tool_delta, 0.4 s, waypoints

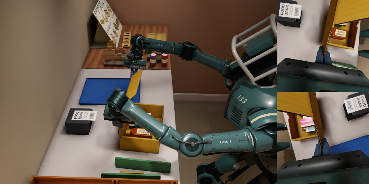R -33 823 1342, -13 89 -43, -99 -9 13, 2. L -81 824 1011, -1 89 46, 99 9 -15, 2. Base. Camera 1005, 0 55 84, 100 1 0

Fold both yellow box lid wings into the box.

R501492501491500518498 L502508500509500482498 B500500500
